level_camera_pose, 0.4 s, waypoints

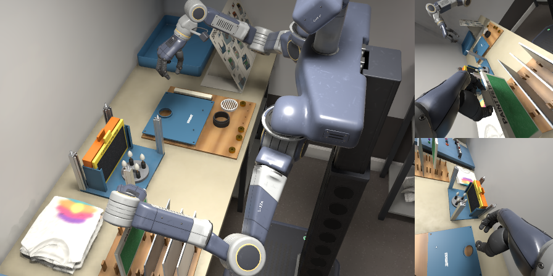R -128 972 1262, 0 100 0, -85 0 -53, 27, tips 15 25 125, 24 67 125, 6 68 125, -10 40 66, -22 39 60. L -209 1004 680, -30 95 8, -25 0 -97, 25, tips 15 -18 124, 15 -72 125, 6 -45 63, -10 -42 57, -22 -41 51. Base. Camera 2055, 0 72 69, 100 0 0
R468743565500600500415500447027t500500500i500500500m500500500r500500500l500500500 L448751420470595508475500403025t500500500i500500500m500500500r500500500l500500500 B500500500

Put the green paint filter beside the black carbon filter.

L444733431470595508474500403010t500485498i502515497l501501501
